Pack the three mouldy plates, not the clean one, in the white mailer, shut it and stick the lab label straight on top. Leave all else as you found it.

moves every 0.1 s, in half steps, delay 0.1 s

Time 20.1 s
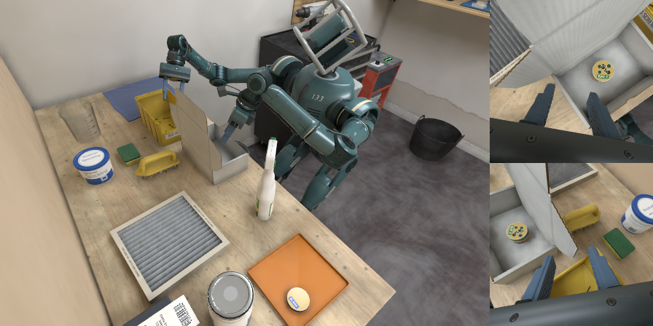C545 R432647481493570429405473483046e472660559 L487647429453588496521515597046e570635401

L503456418487530505500
L491466414487530505500
L484478417489528506500
L488490447493516505500
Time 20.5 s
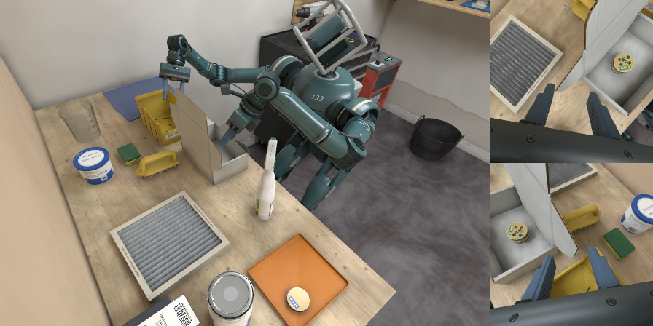C545 R432647481493570429405473484046e472660559 L487638411450586500541524588046e575633398

L496496482496506501500
hold
hold
hold
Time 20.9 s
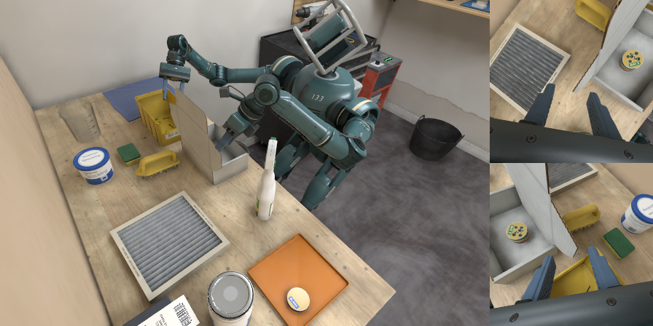C545 R432647481493570429405473484046e472660559 L486637407449586501545526585046e575633398

Le506490500
Le517476500
Le522468501
Le520468504
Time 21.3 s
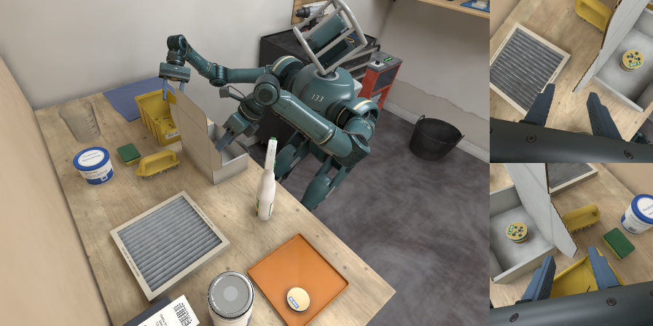C545 R432647481493570429405473484046e472660559 L486637407449586501545526585046e577631398

Le518470504
L499498498
hold
hold
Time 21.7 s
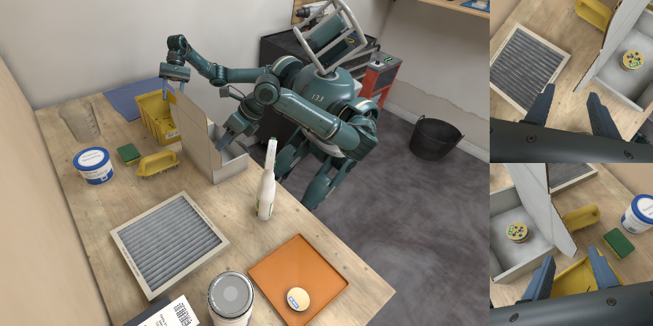C545 R432647481493570429405473483046e472660559 L486637407449586501545526585046e580625399

hold
Re500496506
Re500482523
R500500500500498500500e500470532 Le503496501
R500500500e502466531 Le504494501
